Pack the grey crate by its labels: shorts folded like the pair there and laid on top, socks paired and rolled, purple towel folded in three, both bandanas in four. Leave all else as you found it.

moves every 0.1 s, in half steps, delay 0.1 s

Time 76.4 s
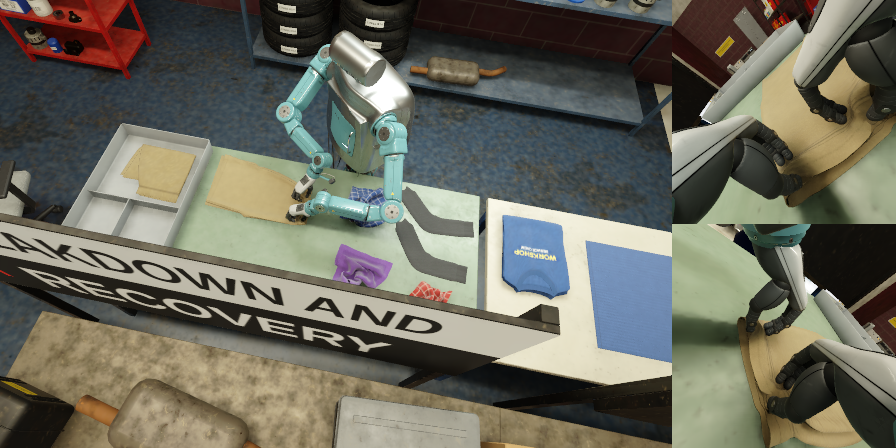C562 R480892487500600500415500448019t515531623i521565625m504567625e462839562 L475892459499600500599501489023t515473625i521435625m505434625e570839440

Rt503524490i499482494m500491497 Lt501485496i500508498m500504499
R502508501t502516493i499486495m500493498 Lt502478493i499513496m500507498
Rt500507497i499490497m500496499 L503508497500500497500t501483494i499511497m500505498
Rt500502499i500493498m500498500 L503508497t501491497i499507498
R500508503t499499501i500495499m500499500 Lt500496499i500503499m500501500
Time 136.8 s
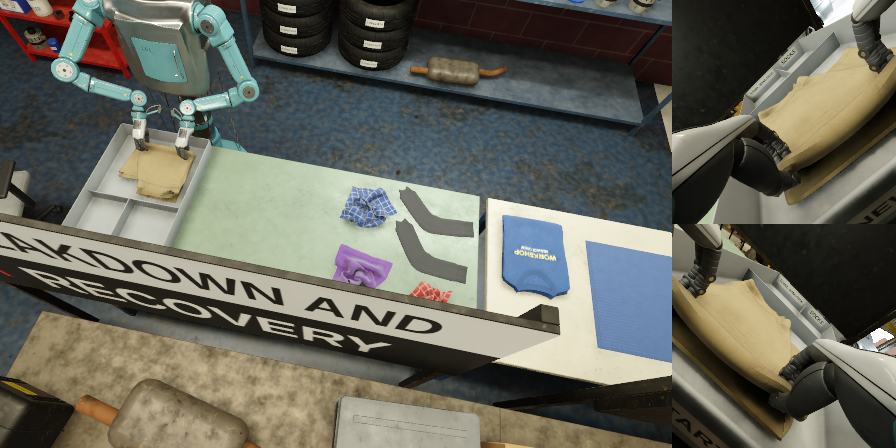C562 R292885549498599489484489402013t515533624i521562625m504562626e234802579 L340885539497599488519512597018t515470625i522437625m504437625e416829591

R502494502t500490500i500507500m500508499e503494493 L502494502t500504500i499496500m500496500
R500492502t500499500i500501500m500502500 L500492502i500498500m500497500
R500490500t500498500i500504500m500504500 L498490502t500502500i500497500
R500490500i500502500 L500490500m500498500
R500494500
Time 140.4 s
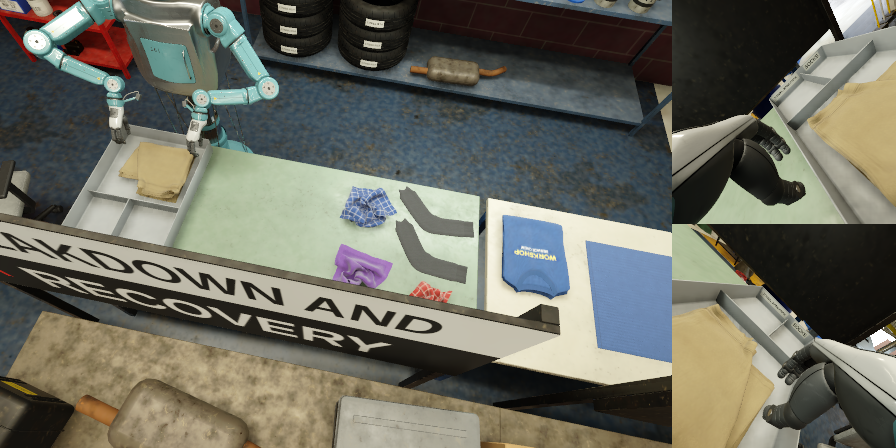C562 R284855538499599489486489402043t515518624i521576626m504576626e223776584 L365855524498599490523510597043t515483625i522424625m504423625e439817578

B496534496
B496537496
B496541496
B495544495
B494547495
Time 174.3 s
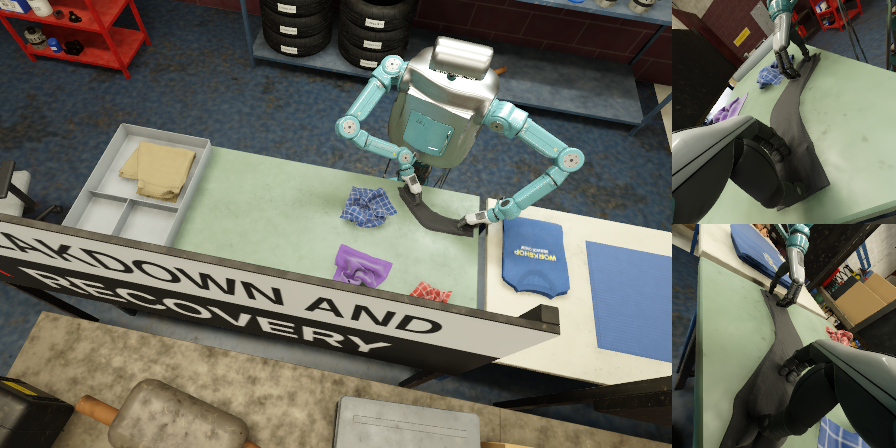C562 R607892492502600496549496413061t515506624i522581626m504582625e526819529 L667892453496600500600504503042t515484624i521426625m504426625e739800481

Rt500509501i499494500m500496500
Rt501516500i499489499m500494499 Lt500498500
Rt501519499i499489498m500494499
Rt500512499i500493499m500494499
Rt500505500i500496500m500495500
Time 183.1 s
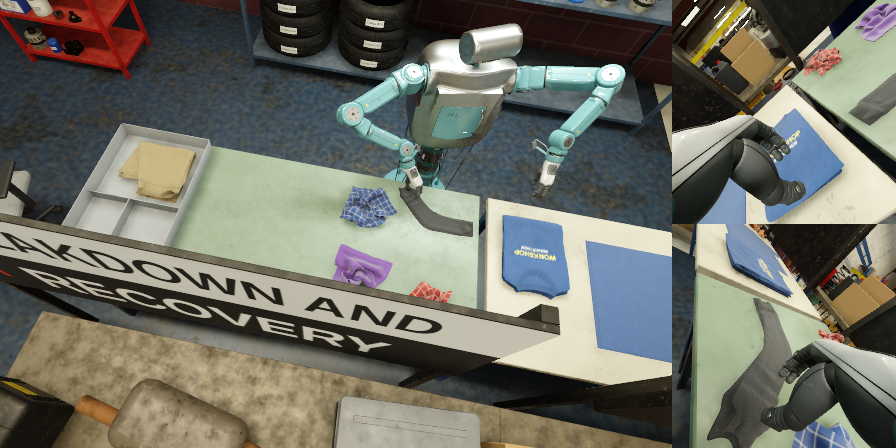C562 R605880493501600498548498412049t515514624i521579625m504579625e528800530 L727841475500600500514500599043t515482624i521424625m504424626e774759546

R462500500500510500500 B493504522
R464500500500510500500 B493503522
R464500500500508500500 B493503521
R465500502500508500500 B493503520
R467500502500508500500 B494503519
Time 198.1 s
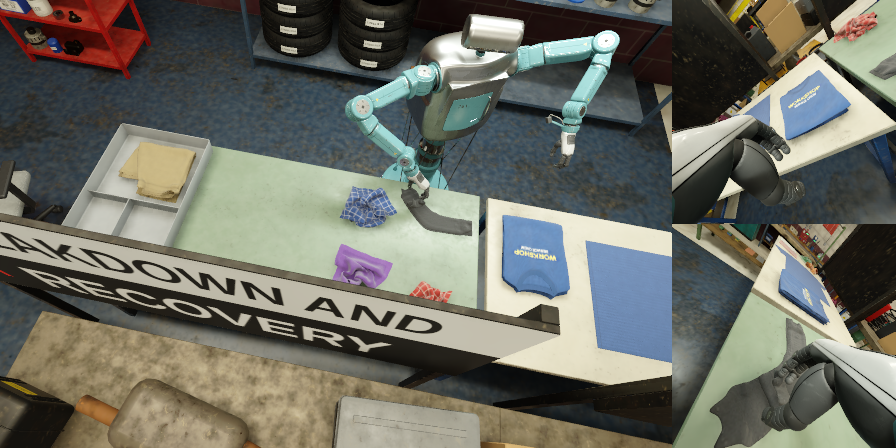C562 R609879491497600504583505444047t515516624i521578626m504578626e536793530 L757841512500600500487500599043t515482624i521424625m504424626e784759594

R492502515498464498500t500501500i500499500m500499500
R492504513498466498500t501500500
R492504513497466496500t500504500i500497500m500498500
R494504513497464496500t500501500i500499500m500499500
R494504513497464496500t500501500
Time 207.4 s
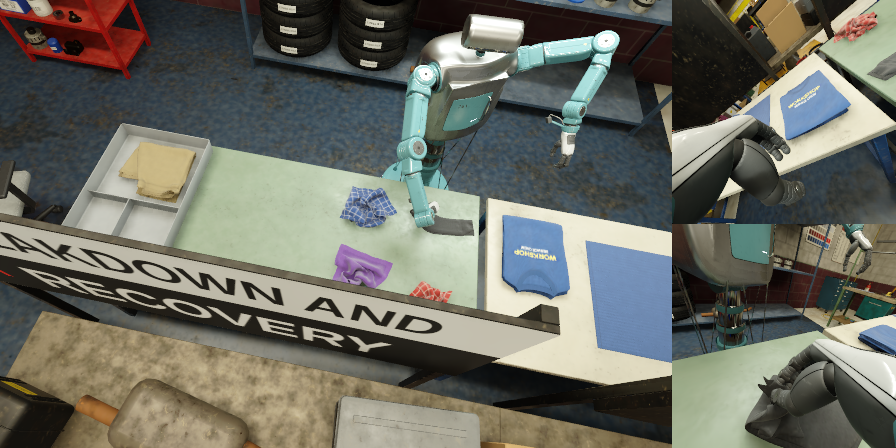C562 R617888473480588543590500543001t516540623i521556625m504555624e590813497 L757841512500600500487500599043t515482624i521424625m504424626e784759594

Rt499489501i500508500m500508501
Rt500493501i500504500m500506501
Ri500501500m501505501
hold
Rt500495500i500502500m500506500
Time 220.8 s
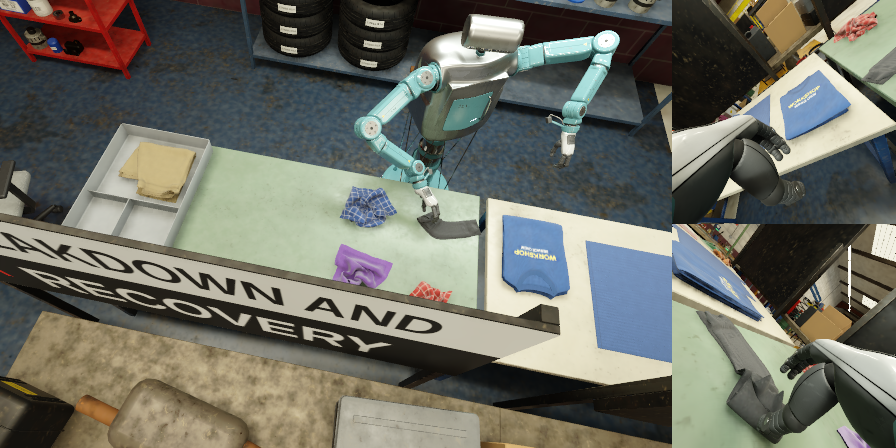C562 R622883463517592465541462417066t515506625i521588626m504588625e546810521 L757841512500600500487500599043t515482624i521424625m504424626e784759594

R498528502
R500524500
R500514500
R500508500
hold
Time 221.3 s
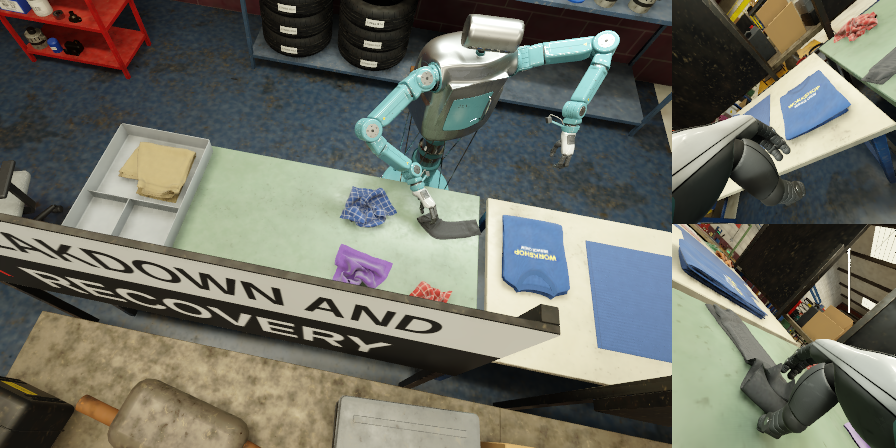C562 R622889464518592465541461418066t515506625i521588626m504588625e547812521 L757841512500600500487500599043t515482624i521424625m504424626e784759593

hold
R502500498505500503500t500502500i500498500m500497500
R503500495509498507500i500499500m500499500
R503502495511498507500t500507500i500495500m500497500
R502504498513500506500t500510500i500494500m500497500
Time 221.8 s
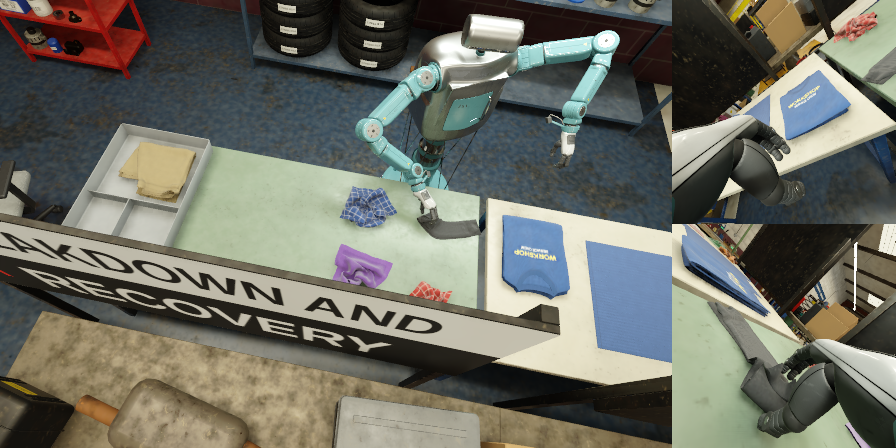C562 R622889463515594469543466416064t515508625i521586626m504586625e548811520 L757841512500600500487500599043t515482624i521424625m504424626e784759593

R502504498513500506500t500503500i500496500m500495500
R502504498511500505500t500503500i500495500m500495500
R500502500t500502500i500495500m500495500
R498500502t500503500i500495500m500495500
R499500504498500498500t500503500i500495500m500495500
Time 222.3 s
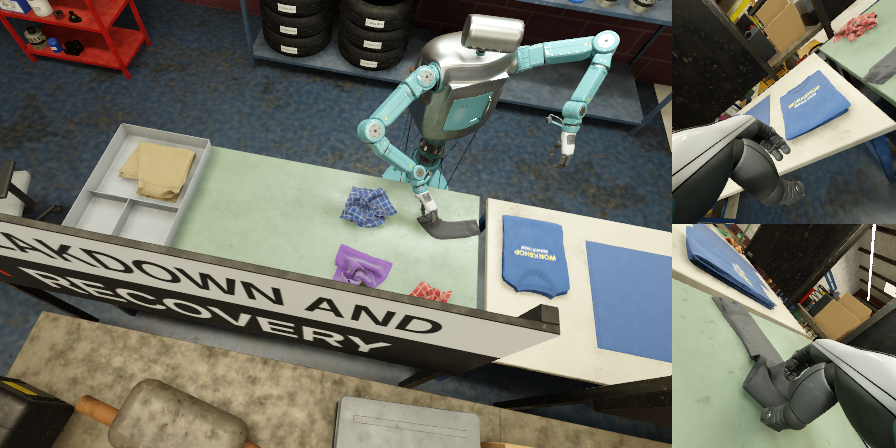C562 R622890463511597477544474414049t516515625i521578626m504580625e549810517 L757841512500600500487500599043t515482624i521424625m504424626e784759593

R499500504494500497500t500504500i500495500m500495500
R499500504494500497500t500504500i500496500m500495500
R497502505494500497500t500504500i500495500m500495500
R496500503494500497500t500505500m500495500
R497502505494500497500t500505500i500495500m500495500
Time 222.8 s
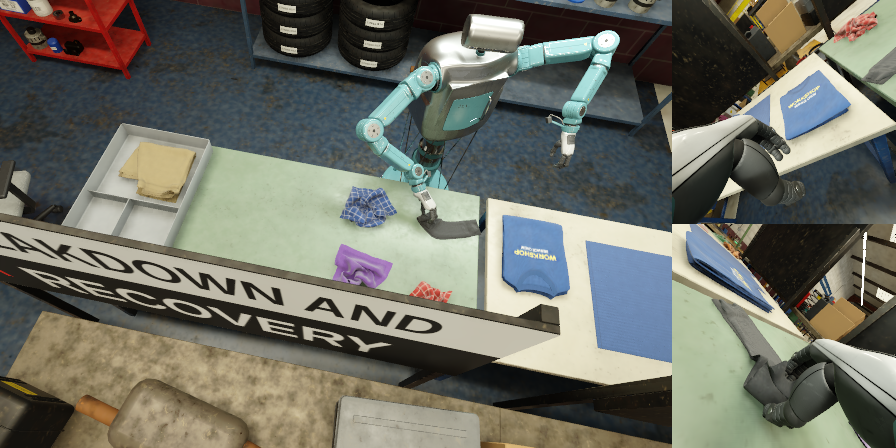C562 R622890464514595472543469415036t516520625i521571626m504572625e548811519 L757841512500600500487500599043t515482624i521424625m504424626e784759593

Rt500505500m500496500
R499502504495500497500t500504499i500497499m500499499
R499500504494500497500t500510498i500493498m500497499
R499502504494500497500t501515496i500490497m500495498
Rt501514496i500491498
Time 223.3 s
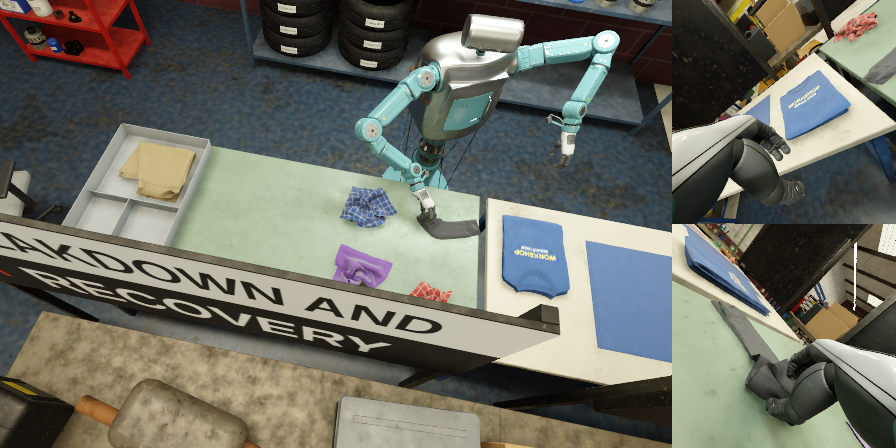C562 R621890465516593468542464417021t516529624i521564624m504567624e547812521 L757841512500600500487500599043t515482624i521424625m504424626e784759593

Ri499493498m500496499
Rt500505498i499496499m500497500
Rt500504499i500496499
Rt500505499i500495499m500498500
Rt500504499
Rt500501500i500498500
Rt500499501i500499500m500500501
Rt500497501i500500501m500501501
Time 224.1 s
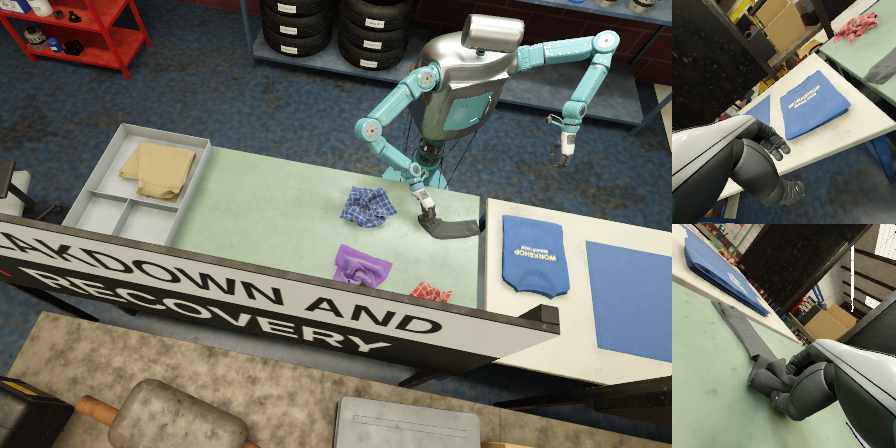C562 R622891465517593467542463417006t516538622i521558624m504560623e547813521 L757841512500600500487500599043t515482624i521424625m504424626e784759593

Rt500497501i500500501
hold
Rt500498501m500500501
Ri500501500
R500500500502500502500t500498501
R500496498507498505500t500499500
R497494496513496508500
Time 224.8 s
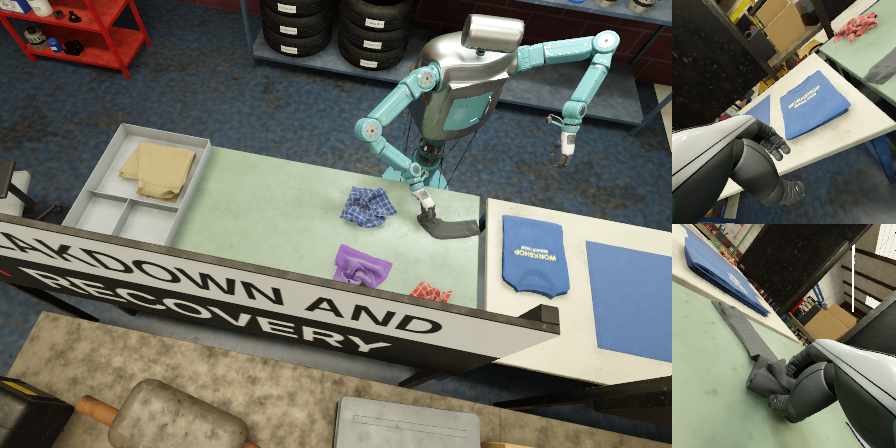C562 R621891465516593467542463417013t515532624i521560625m504561625e547813521 L757841512500600500487500599043t515482624i521424625m504424626e784759593

R497490494520496511500i500501500m500501500
R499488494526494515500t500499500i500502500
R499488496530492516500t500499501i500503501m500502500
R499488496530492516500m500501500e519456465
R501490494528494516500i500501500
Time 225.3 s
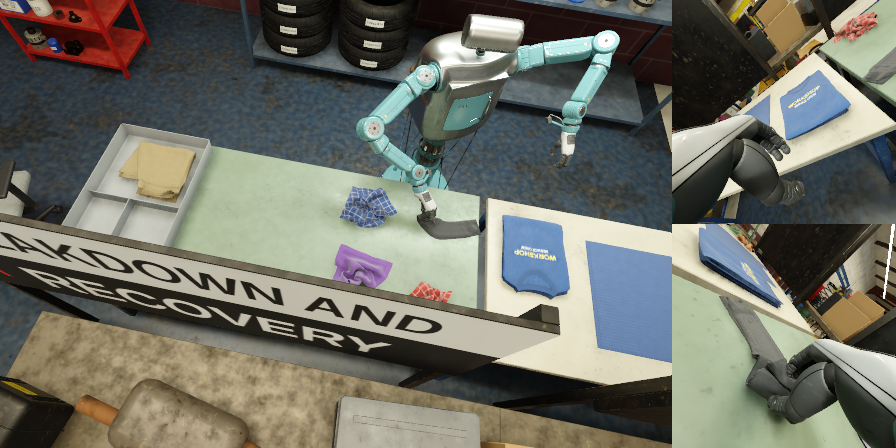C562 R621888465507599486549484414016t515531624i521562625m504562625e548806517 L757841512500600500487500599043t515482624i521424625m504424626e784759593

R501492494528492516500
R499494496529492518500
R499494496527492519500
R499496494527490519500
R499496494527490519500
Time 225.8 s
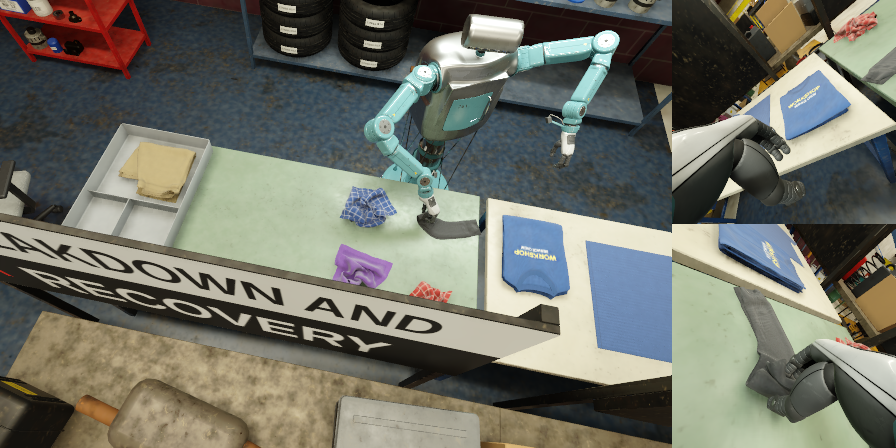C562 R620886464491599511555514418017t515530625i521563625m504563625e556796508 L757841512500600500487500599043t515482624i521424625m504424626e784759594

R501496494527490521500e543494472
R501498496527490521500
R501500496527490519500
R503500495525490519500
R503502495525490521500
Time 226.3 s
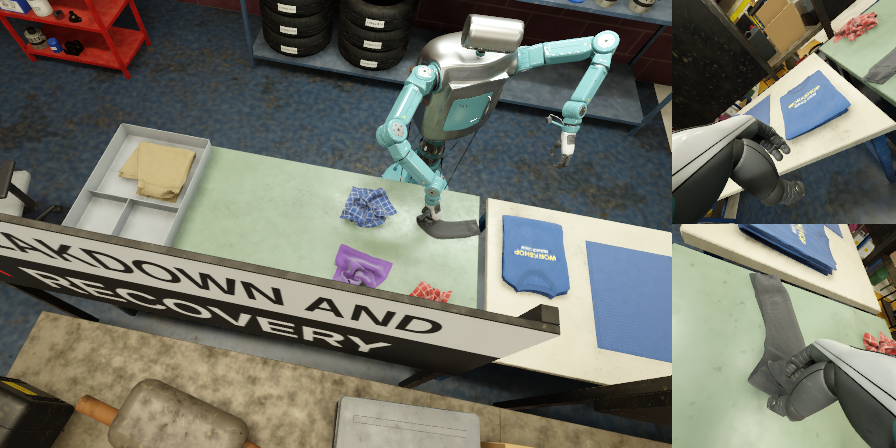C562 R619885463472591532557542430017t515530625i521563625m504563625e568793500 L757841512500600500487500599043t515482624i521424625m504424626e784759594

R503502495523490521500
R503502495521490521500
R503504495521490523500
R503504495522490525500
R503504495521490523500
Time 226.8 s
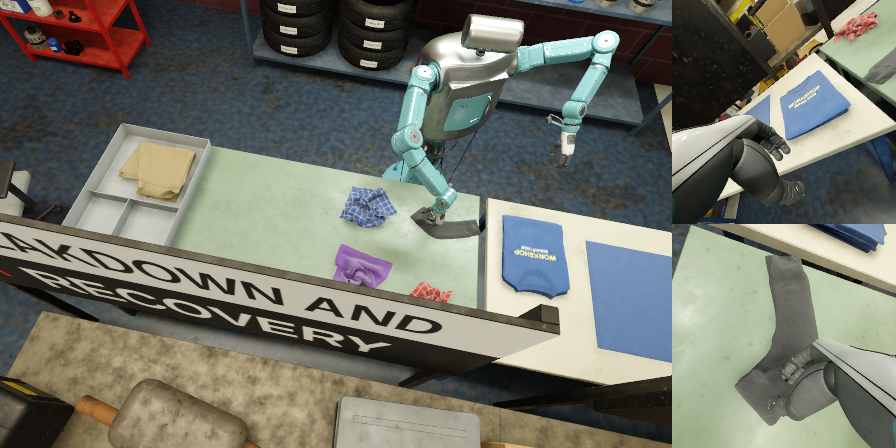C562 R619885463452575546552566446017t515530625i521563625m504563625e583797495 L757841512500600500487500599043t515482624i521424625m504424626e784759594

R503504495521490523500
R503506494521490523500
R503506494521490523500
R503506495519490522500
R502504498515492518500
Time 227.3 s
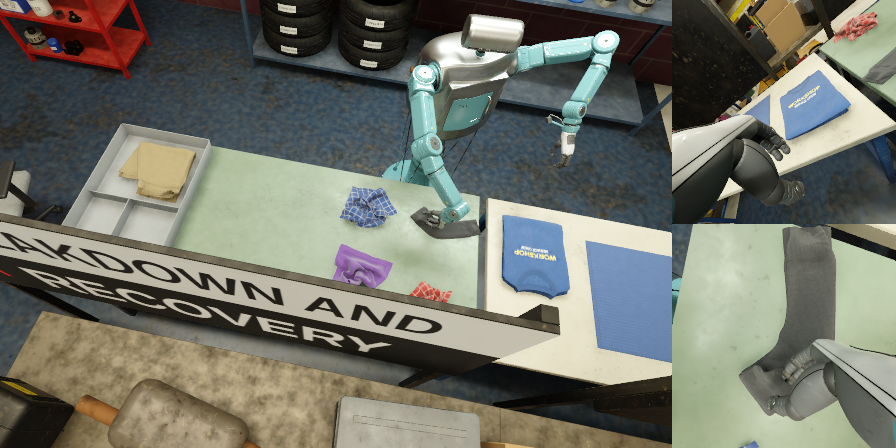C562 R620886462434552554540585466017t515530625i521563625m504563625e606806494 L757841512500600500487500599043t515482624i521424625m504424626e784759594

R500502500508496511500e585548535
R498500502503498506500
R498500500
hold
hold
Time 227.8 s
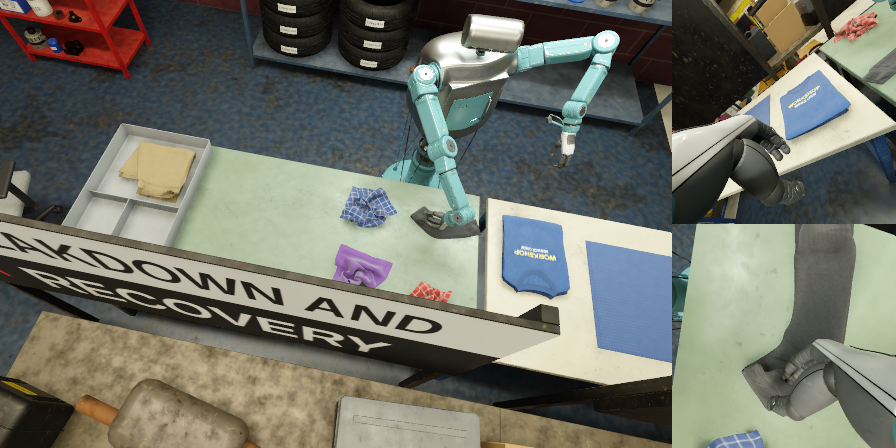C562 R620886462428542555534591474017t515530625i521563625m504563625e622815500 L757841512500600500487500599043t515482624i521424625m504424626e784759593

hold
R502498498t500499500i500501500m500501500
hold
hold
hold
R500500500e491494495
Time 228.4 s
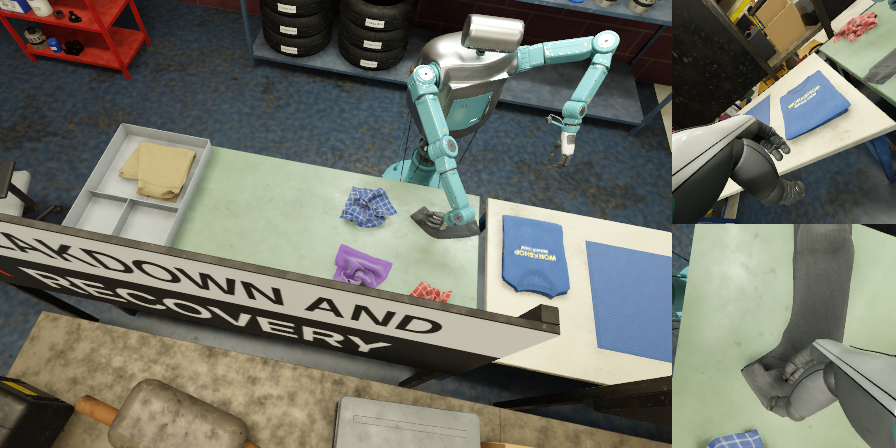C562 R620886462428542555533591474019t515530625i521564625m504564625e623815501 L757841512500600500487500599043t515482624i521424625m504424626e784759594

R498500502 B501500500
R496500503 B502501500
R493500505 B504502500
R491500509 B505503500
R489500512 B507504500
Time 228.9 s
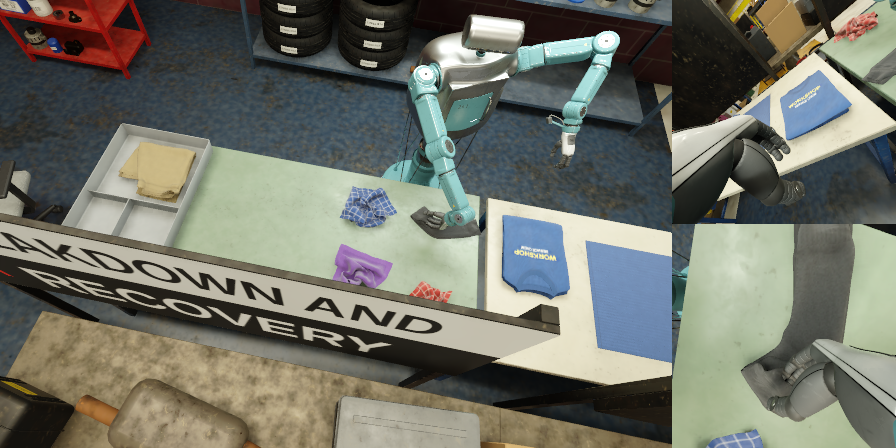C562 R620886462428542555533591474019t515530625i521564625m504564625e618812497 L758841511500600500487500599043t515482624i521424625m504424626e785759593

R485500512 B508505500
R484500514 B509505500
R482500517 B511505500
R480500519 B512506500
R478500519 B512507500
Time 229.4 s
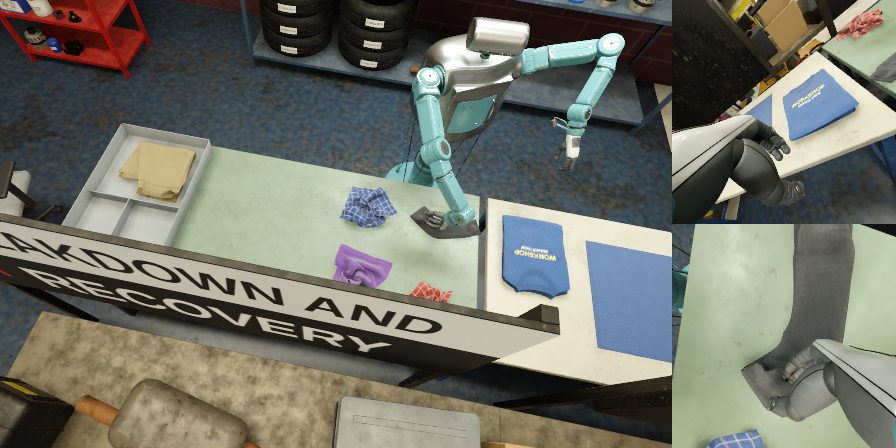C562 R620886462428542555533591474019t515530625i521564625m504564625e611807490 L762841508500600500487500599043t515482624i521424625m504424626e789759589

R479500521 B513507500
R477498523 B513507500
R475500522 B514508500
R475500522 B514508500
R477500521 B514507500
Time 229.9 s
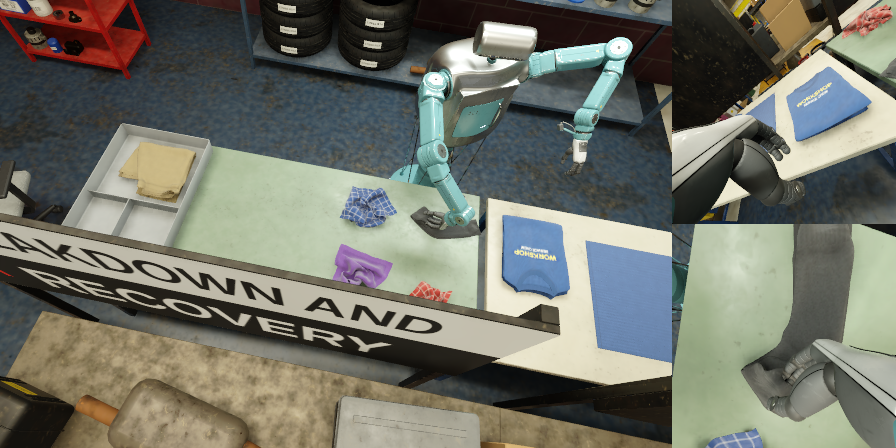C562 R620886462428542555533591474019t515530625i521564625m504564625e607802484 L768841502500600500487500599043t515482624i521424625m504424626e795759584

R477500521 B514507500
R475500522 B513507500
R479500521 B513507500
R479500521 B512507500
R480500519 B511506500
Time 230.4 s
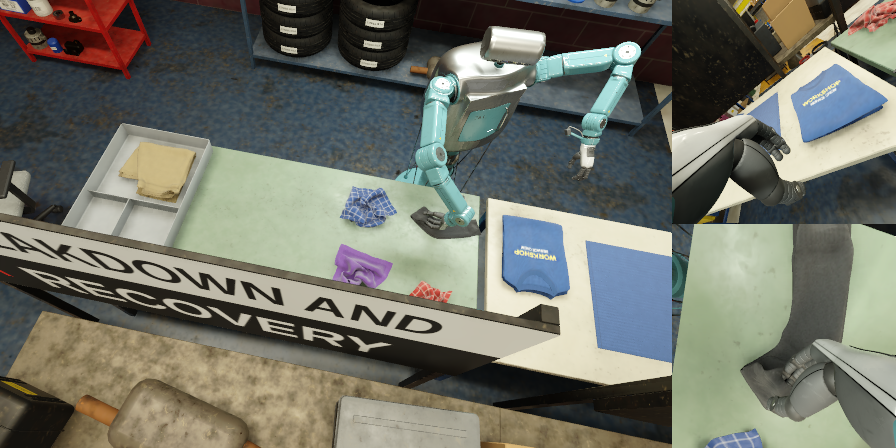C562 R620886462428542555533591474019t515530625i521564625m504564625e604800478 L774841496500600500487500599043t515482624i521424625m504424626e801759578

R482500517 B510506500
R484500514 B509505500
R487500512 B508504500
R489500510 B507503500
R491500509 B505503500
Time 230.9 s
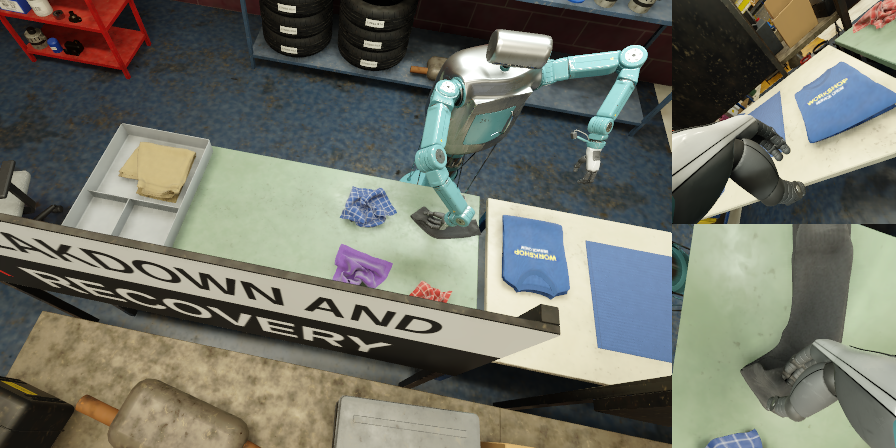C562 R620886461428542555533591474019t515530625i521564625m504564625e603798475 L779841492500600500487500599043t515482624i521424625m504424626e806759573

R493500507 B503502500
B502501500
hold
hold
hold
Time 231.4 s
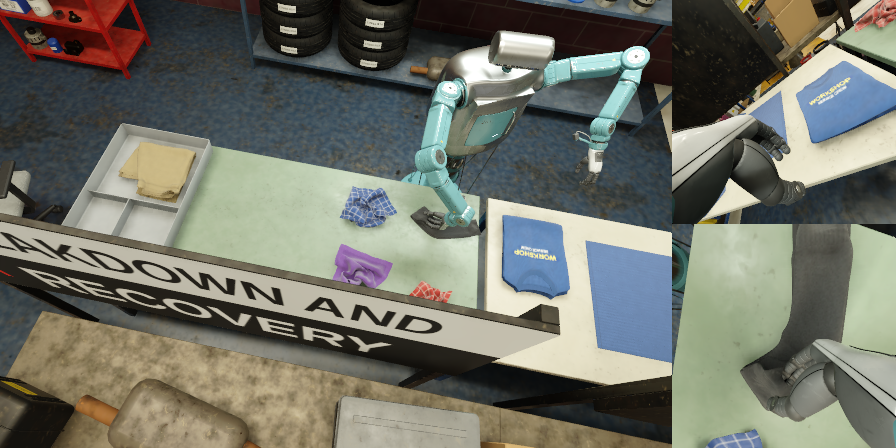C562 R620886461428542555533591474019t515530625i521564625m504564625e603798474 L780841490500600500487500599043t515482624i521424625m504424626e807759572

R500500502500500498500
hold
hold
R511496492500500498500t500499500i500501500m500501500e504506499
R522492485497500496500t500498500i500502500m500502500e504510499
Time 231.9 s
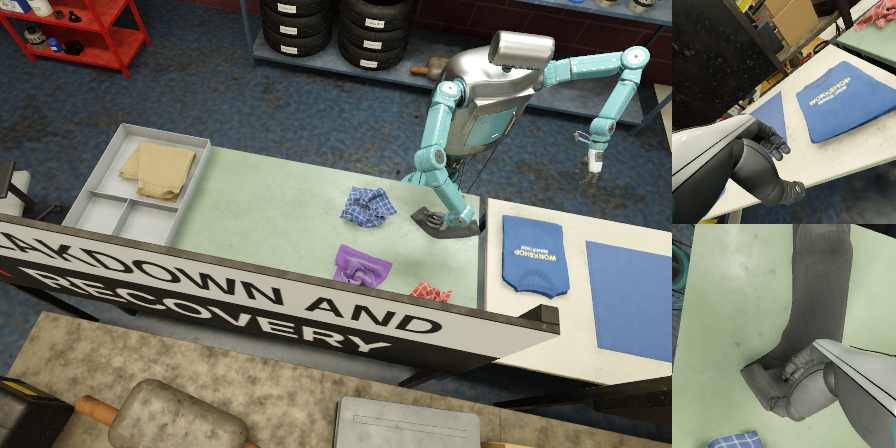C562 R620886462428543555534590474019t515530625i521564625m504564625e602798475 L780841490500600500487500599043t515482624i521424625m504424626e807759572

R522486485493502491500t500497500i500503500m500503500e490500503
R515480488488504485500t500498500i500502500m500502500
R505474493483506480500t500496500i500504500m500504500
R498474500479506477500t500498500i500502500m500502500
R496474503478506473500t500495500i500505500m500505500
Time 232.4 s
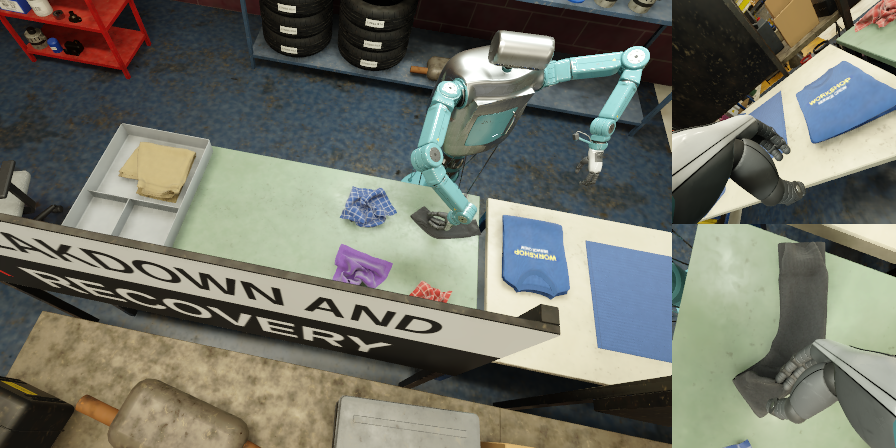C562 R624882458434554552542584466025t515526625i521567625m504567625e597796476 L780841490500600500487500599043t515482624i521424625m504424626e807759572

R496480503478506473500t500499500i500501500m500501500
R494488503478508475500t500495500i500505500m500505500
R495494505476508475500t501498500i500501500m500501500
R491498511477508477500t501495500i500505500m500505500
R488502516477510477500t500499500i500501500m500501500
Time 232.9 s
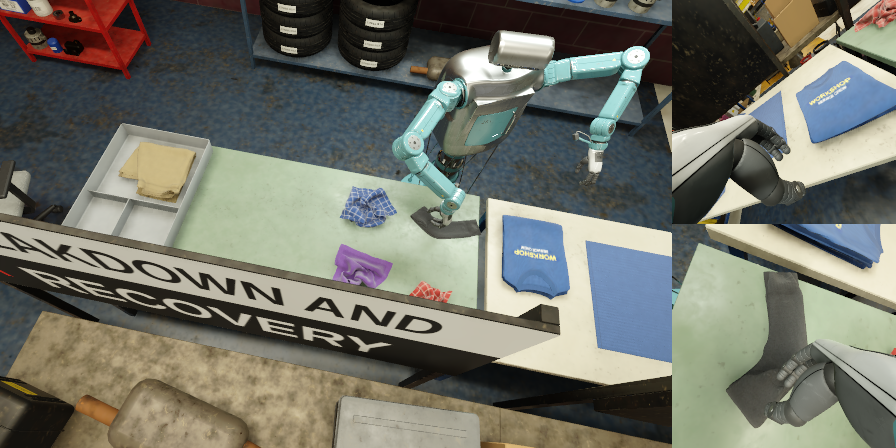C562 R624878459453578542557563447036t515522625i521572625m504572625e579792486 L780841490500600500487500599043t515482624i521424625m504424626e807759572

R485504520477510477500t500495500i500505500m500505500
R483506523475510477500t500498500i500501500m500501500
R483506523475510477500t500495500i500505500m500505500
R483508523477510477500t500498500i500501500m500501500
R485508520477510477500t500495500i500505500m500505500
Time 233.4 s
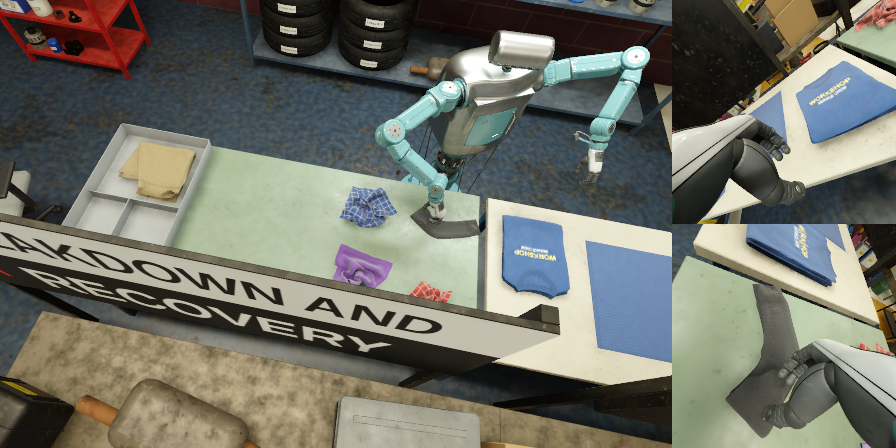C562 R621880463474593526562536431044t515517625i521576625m504576625e563793502 L780841490500600500487500599043t515482624i521424625m504424626e807759572

R484510518477508477500t500498500i500501500m500501500
R486512516475506477500t500497500i500504500m500503500
R488514514473504477500i500502500
R491514511475502479500t500498500i500502500m500502500
R493514509477500483500
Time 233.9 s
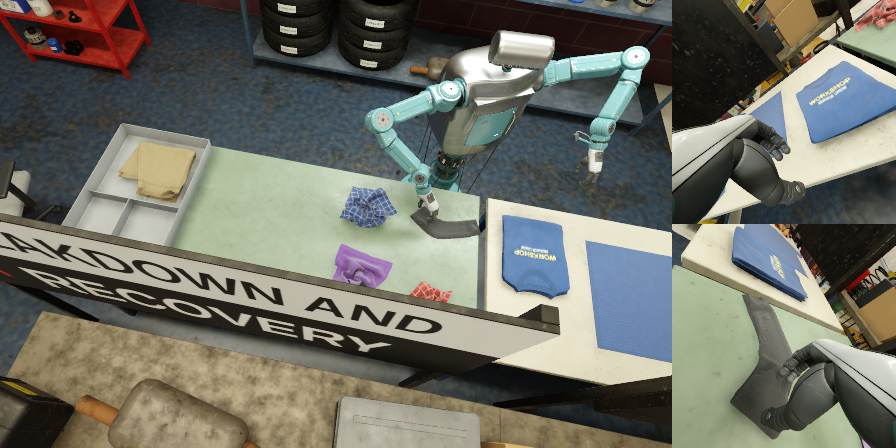C562 R618883467496600504562506422053t515513625i521581625m504581626e555793517 L780841490500600500487500599043t515482624i521424625m504424626e807759572

R493512505478500485500
R495512505482500486500
R499508504488498489500
hold
R500500500
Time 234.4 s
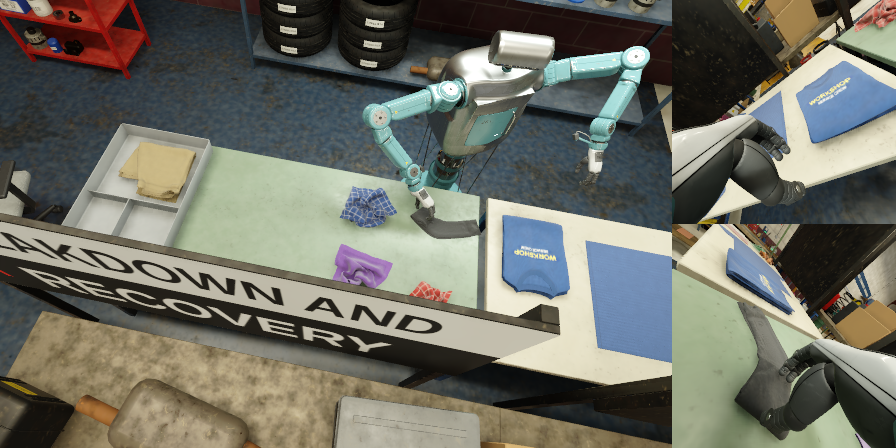C562 R617886468510599488562485423054t515512625i521582625m504582625e553793521 L780841490500600500487500599043t515482624i521424625m504424626e807759572

hold
hold
R496504503t500501500
R495510505t501505500i500497500m500498500
R493512505500502502500t500502500i500498500
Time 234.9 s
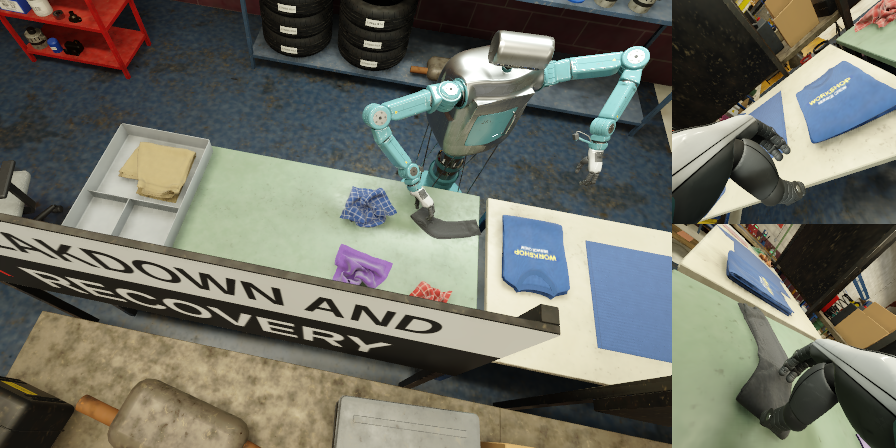C562 R617887469510599488562484423054t515512625i521582625m504582625e553793522 L780841490500600500487500599043t515482624i521424625m504424626e807759572

R493512505t500502500
R491512507t500507499i500495500m500497500
R491512507t500503500m500495500
Rt500505499m500497499
Rt500499500i500499500m500498500
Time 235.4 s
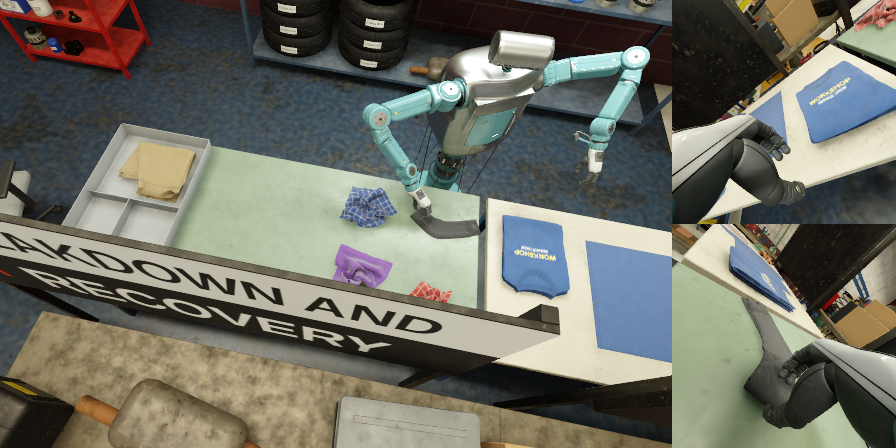C562 R614890470509599488561485422042t515519624i521576625m504577625e553793521 L780841490500600500487500599043t515482624i521424625m504424626e807759572

hold
Rt500499500
hold
R500506500502500500500
R502516498
R502518498
R500512498
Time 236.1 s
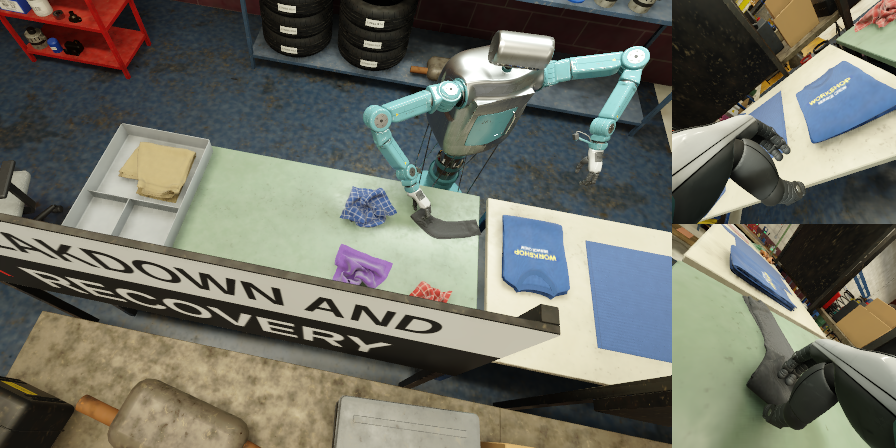C562 R615892470509599489561485422041t515519624i521575625m504576625e554794520 L780841490500600500487500599043t515482624i521424625m504424626e807759572

R500504500
R500502500
Rt500499501
hold
R500502500500502500500t500501500i500499500m500499500
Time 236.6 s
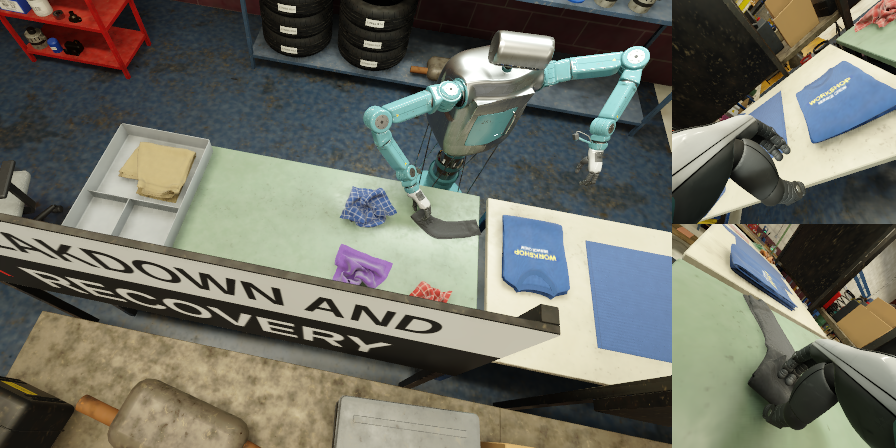C562 R615892470509599489561485422041t515519624i521575625m504575625e554794519 L780841490500600500487500599043t515482624i521424625m504424626e807759572

R502502498t500509498i500494499m500496499
R503504495t501515497i500490498m500494499
R503502495t502522495i499485497m500492498
R504500497498500498500t502519495i499486497m500492498
R504502497t501514496i500489498m500493499
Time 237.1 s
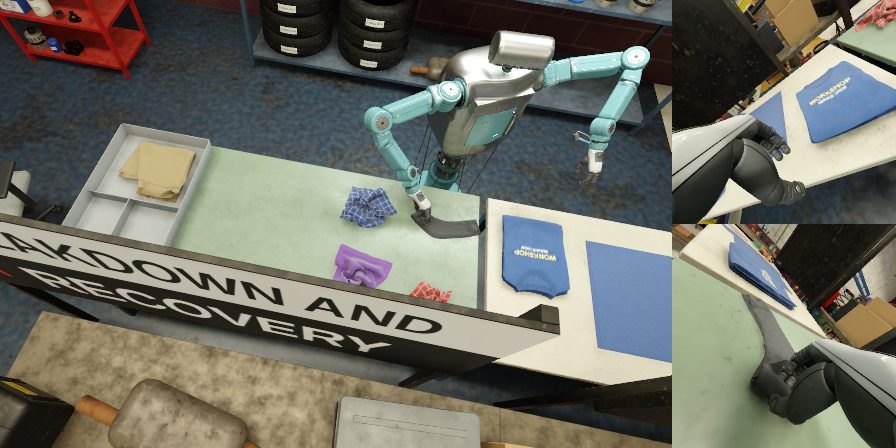C562 R615892469509599488560485422015t516536621i521564623m504568624e554794518 L780841490500600500487500599043t515482624i521424625m504424626e807759572

R501504496497500496500i500492498m500494499
R501502496495500497500t501508498i500492498m500495500
R501502496495500497500i499492498m500495500
R503504495495500497500t501510497i499491498m500495500
R503504495493500495500t501511496i500490497m501495499
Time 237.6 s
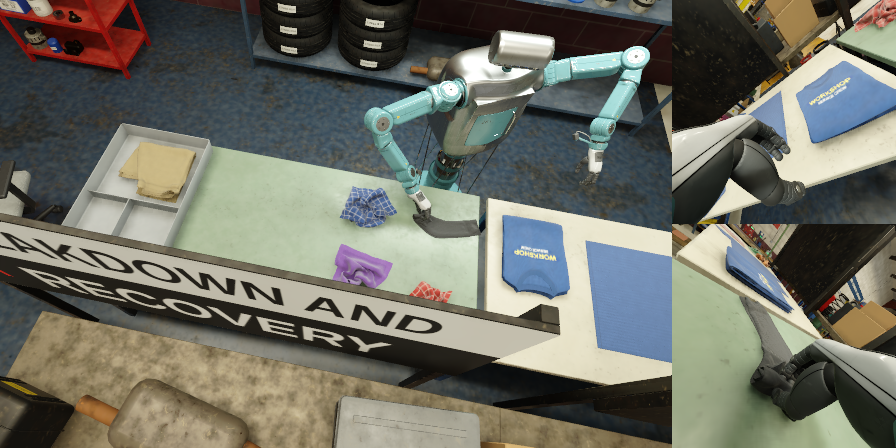C562 R616892468512598485560480422004t517541621i521560623m504561623e555795517 L780841490500600500487500599043t515482624i521424625m504424626e807759572

R502502498493500495500t501512496i500489497m501495499
R502502498493500495500i500488496
R501504496491500493500m500495499
R503504495493500495500t501513495i499487496
Rt501514495
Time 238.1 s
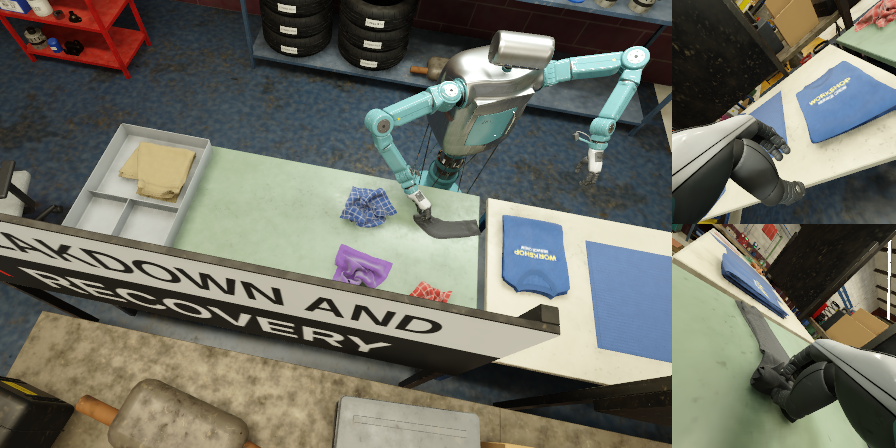C562 R617892467517596478559472424003t517541621i521559624m505558624e555796516 L780841490500600500487500599043t515482624i521424625m504424626e807759572

R502504498m500495498
Rt501515494i500486495
R500504498500500500500m500494498
R500504500
hold
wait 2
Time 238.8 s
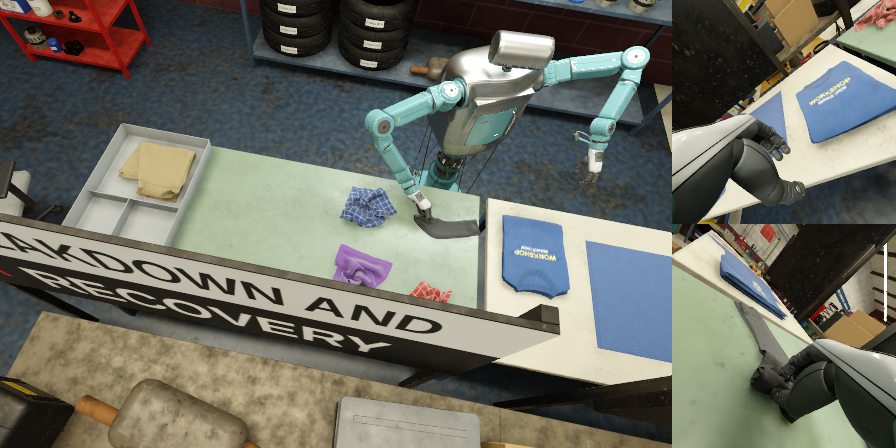C562 R617892467518596477559471424002t517541622i522559625m504557624e556796515 L780841490500600500487500599043t515482624i521424625m504424626e807759572

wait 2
R500494498505500505500t500516494
R501488496511498509500
R501484496514498512500i498486495
R503480495514498512500i498485494m500494497
R505476495514496510500m500494498
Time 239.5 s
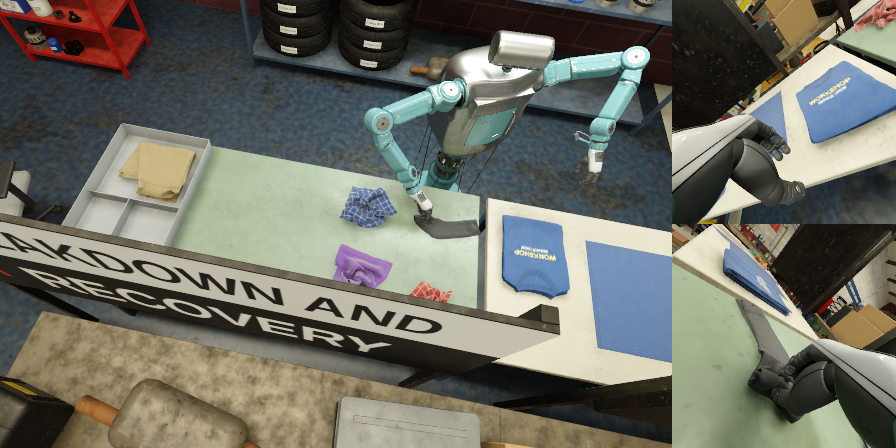C562 R617890466511598485561481423002t517541622i521559625m504557624e555795517 L780841490500600500487500599043t515482624i521424625m504424626e807759572

R505476495514496510500t501517493
R505480495514496512500m501494498
R507484495516496514500i499484494
R509486495518496516500
R509486495521494517500m500494497
